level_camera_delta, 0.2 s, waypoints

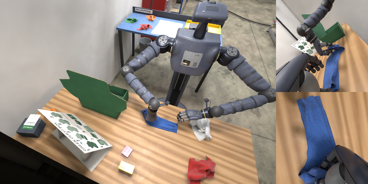R 117 923 558, -20 73 65, 21 68 -70, 6, tips 10 17 124, 20 33 116, 5 42 120, -12 47 122, -28 49 110. L 343 870 493, -42 91 2, 90 42 -4, 56, tips 15 -12 124, 21 -83 125, 4 -83 125, -13 -83 122, -28 -84 109. Base. Camera 962, 2 76 65, 100 -2 0

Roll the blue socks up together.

R503497489497500499500t500499500i500500500m500500500r500500500l500500500 L500500500500500500501i500499500m500500500l500500500 B500500500
